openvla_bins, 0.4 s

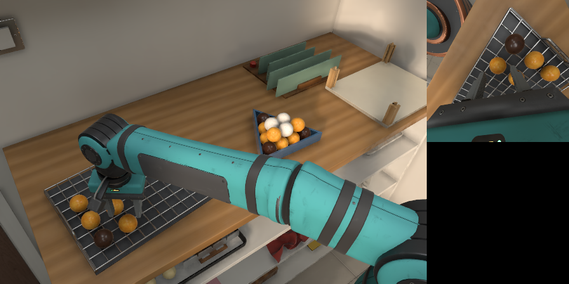R -206 161 836, -2 73 69, -100 -3 0, 53. Camera 781, 2 -73 -69

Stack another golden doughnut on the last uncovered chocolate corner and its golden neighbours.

128 143 144 129 126 128 122
